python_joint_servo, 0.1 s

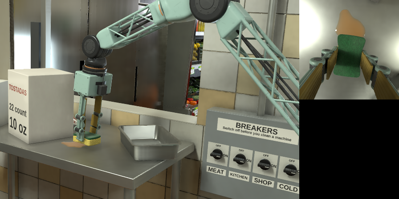R joints 3 40 75 -1 58 6, 966 -54 1280, 12 -1 -99, -16 -99 0, 53. Torso joints 284. Camera 59 1117 1709, 47 -86 -19, -87 -49 6
arm.servo_j([0.055, 0.703, 1.315, -0.009, 1.006, 0.112])
arm.gripper.move(0.053)
torso.move(0.284)

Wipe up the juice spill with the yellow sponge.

arm.servo_j([0.073, 0.738, 1.251, -0.039, 1.015, 0.229])
arm.gripper.move(0.051)
